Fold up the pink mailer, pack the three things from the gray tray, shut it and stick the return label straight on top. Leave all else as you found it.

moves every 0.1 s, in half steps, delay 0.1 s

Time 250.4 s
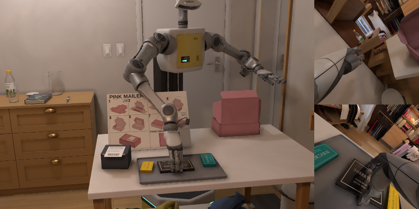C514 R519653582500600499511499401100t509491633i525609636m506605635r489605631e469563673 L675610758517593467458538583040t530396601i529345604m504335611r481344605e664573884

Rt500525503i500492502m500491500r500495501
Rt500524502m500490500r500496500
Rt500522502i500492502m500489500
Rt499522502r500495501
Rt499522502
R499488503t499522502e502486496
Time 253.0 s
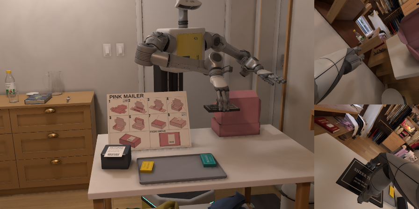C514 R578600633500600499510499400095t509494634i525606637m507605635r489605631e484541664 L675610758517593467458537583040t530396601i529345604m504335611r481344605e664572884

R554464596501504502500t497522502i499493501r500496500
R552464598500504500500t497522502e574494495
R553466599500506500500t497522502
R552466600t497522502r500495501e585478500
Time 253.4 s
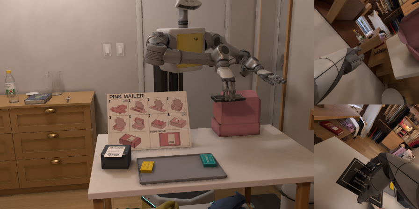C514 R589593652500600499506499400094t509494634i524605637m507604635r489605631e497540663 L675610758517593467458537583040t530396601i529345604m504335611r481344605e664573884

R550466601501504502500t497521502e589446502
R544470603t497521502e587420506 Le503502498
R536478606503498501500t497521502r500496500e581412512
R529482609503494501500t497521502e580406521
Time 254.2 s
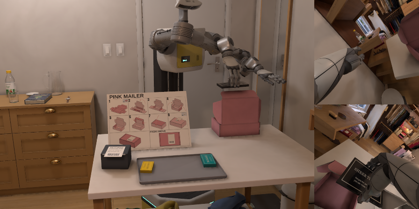C514 R604586695500600499510499400094t509494634i524605637m507604635r489605631e530516668 L675610758517593467458537583040t530396601i529345604m504335611r481344605e664572884

R513514600t496521502r500496500e579480538
R512524591501498502500t496521502e580480542
R510534585t496521502e577500542
R506548566t496521502r500495501e563530532
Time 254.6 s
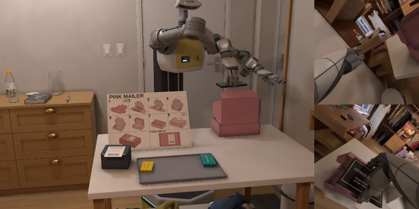C514 R607590715500600499512499401094t509494634i524605637m507604635r489605631e546511677 L675610758517593467458537583040t530396601i529345604m504335611r481344605e664573884

R502566538t495521502e540552516
R499580513t495521502e526562509
R499584498t495521502r501496500e514564503
R503580491t495521502e508560502
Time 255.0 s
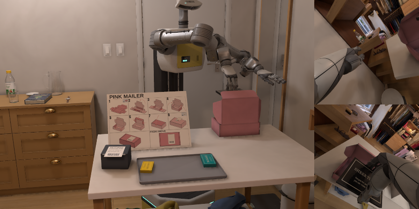C514 R608604722499600499512500401094t509494634i524605637m507604635r489605632e556520682 L675610758517593467458537583040t530396601i529345604m504335611r481344605e664573884

R508574480t495521502i500494502e501554497
R511562473t495521502e498542497
R512550472t495521502r500495501e491540494
R507536478t495521501e488544493
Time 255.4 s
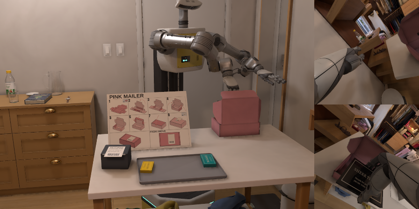C514 R610620717499600500513500401095t509494634i525606637m507604635r490605631e557532681 L675610758517593467458538583040t530396601i529345604m504335611r481344605e664573884

R502516489t495521501
Rt495521501r500496500
Rt495521502
Rt495521502
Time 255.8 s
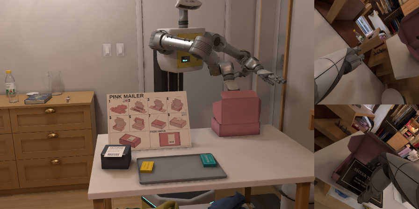C514 R611623716499600500513500401095t509494633i525606637m507604635r489605631e556536681 L675610758517593467458538583040t530396601i529345604m504335611r481344605e664573884

R499504491t494521502r500495501
R503518476t494521502m500491501
R507530464t494521502
R509536457t494521501i500494501r500496500
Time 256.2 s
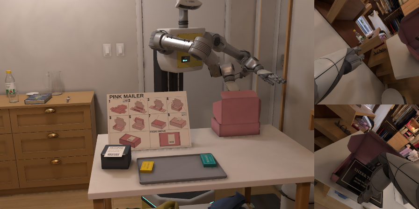C514 R612625713499600500513500401095t509494634i525605637m507604636r489605632e555537680 L675610758517593467458538583040t530396601i529345604m504335611r481344605e664573884

R507538457t494521501
R504538456t494521502e489516495
R501540463t494521502m500490500
R502546474t494521502r500495501
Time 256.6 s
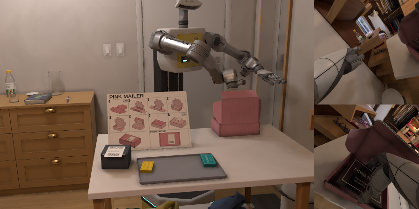C514 R614633704499600500512500401094t509494633i525605637m507604636r489604631e552541679 L675610758517593467458538583040t530396601i529345604m504335611r481344605e664573884

R499552488t494521502
R498554497t494521502
R497552499t494521502r500496500e505538511
R497548499t494521502e505532511
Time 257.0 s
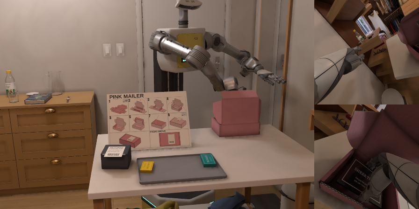C514 R614645701499600500513500401094t509494634i525605637m507604636r489604632e551548679 L675610758517593467458538583040t530396601i529345604m504335611r481344605e664573884

R498540501t494521502e504526509
R496532501t494521501r500495501
R497520502t494521501
Rt494521501
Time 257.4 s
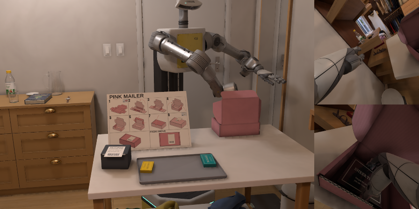C514 R614653701499600500512500401094t509494634i525605637m507604636r489604631e552554681 L675610758517593467458538583040t530396601i529345604m504335611r481344605e664573884

Rt494521502
Rt494521502r500495500
Rt494521502
Rt494521502
Rt493521502r500494501
R496500501t493521501
Rt493521501
Rt493521501r500495501
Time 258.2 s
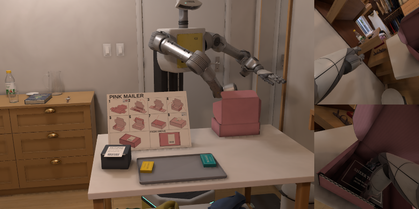C514 R614653701499600499513500401094t509494633i525605637m507604636r489604631e552555682 L675610758517593467458538583040t530396601i529345604m504335611r481344605e664573884

R497500499t493521502
Rt493521502
Rt495515502i500496501m500493500r500496501
R496500498t498505500i500499500m500498500r500499500
R498500497t500500499i500501500m500501500r500501500
R498500497t500501500
R497496499t500500501i500501500m500501500r500501500
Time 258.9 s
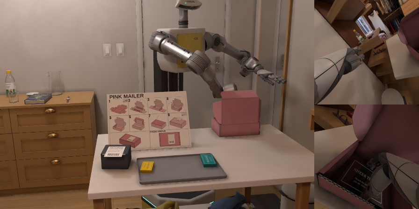C514 R614654701499600499513499401097t509492633i525606637m507605636r489605631e552555682 L675610758517593467458538583040t530396601i529345604m504335611r481344605e664573884

R497482499i500501500m500502500r500501500
R497462499t500499500i500503499m500504500r500503500
R497440499t500497499i500506498m500507500r500507500e499456488
R498428501m500507499r500508499e498446487
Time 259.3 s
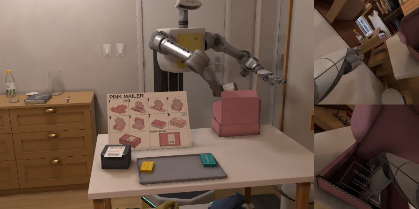C514 R614650701500600500512500401099t509491633i525607637m507607636r489607631e551553681 L675610758517593467458538583040t530396601i529345604m504335611r481344605e664573884

R497422509m499507498r499505499e500448490
R496424519e504456495
R493432539m499504499e510460500
R490438556i500504499e516466506
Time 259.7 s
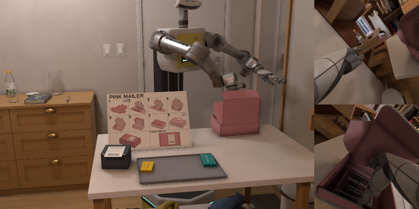C514 R614633703500600500513500401104t509489633i525610636m506615634r489614630e552540678 L675610758517593467458538583040t530396601i529345604m504335611r481344605e664573884

R485444563m501500500e523476513
R484448562t500501500m500498500e525478515
R487468541t500501500m500497500
Rm500498501
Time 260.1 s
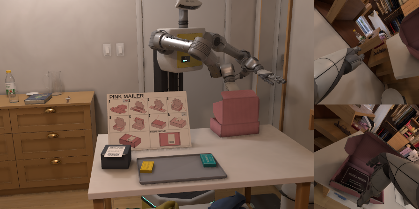C514 R612624714500600499513499401104t509488632i525613635m507616634r488614630e555536680 L675610758517593467458538583040t530396601i529345604m504335611r481344605e664573884

hold
hold
hold
R489468520t500501500i500499500m500499500r500499501
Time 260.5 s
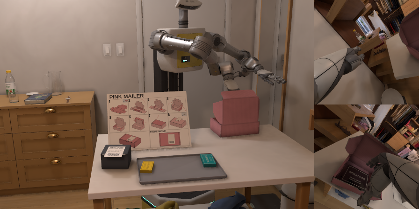C514 R611622716500600500513500401104t509489632i525614634m506614635r488614630e555536680 L675610758517593467458537583040t530396601i529345604m504335611r481344605e664573884

R479438534t500497499i500502499m500502499r500502499
R479418534t499493496i500506496m500506496r500506497e504448502
R484412526t499490495i500508495m500508495r500508495e501442502
R490406514t499494496e496436501
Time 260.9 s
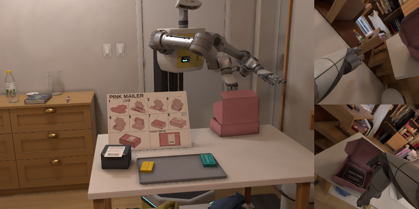C514 R608612721500600500513500401104t508487631i525615633m506616634r488616630e556530681 L675610758517593466458538583040t530396601i529345604m504335611r481344605e664573884

R493406497e489410502
R492416467e469396494
R488430436i500501500e442420479
R482446410e420452465
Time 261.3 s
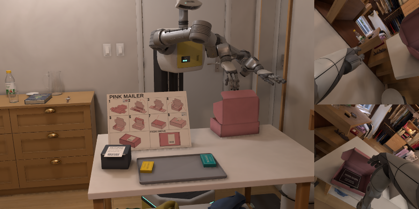C514 R607594720500600499513499401104t508481627i525621629m507622630r488622626e553513680 L675610758517593466458538583040t530396601i529345604m504335611r481344605e664573884

R481462394500502500500e414474462
R479480388500506500500e415486464
R479490388500508500500
R479498388499510498500
